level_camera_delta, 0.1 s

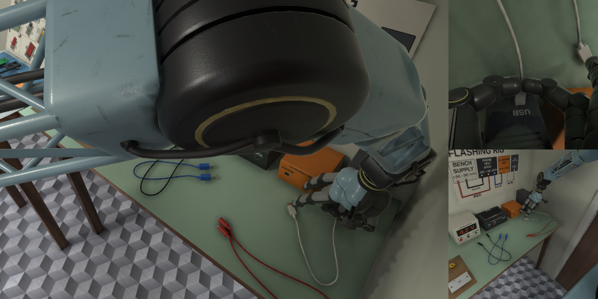R 292 647 447, -7 98 20, -81 -17 56, 0, tips 0 -14 159, 30 95 177, 0 6 161, -30 95 176. Camera 676, 2 69 72, 100 -3 0

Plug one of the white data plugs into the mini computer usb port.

R504497507501499499500t500516490i500500500m500475482r500500500
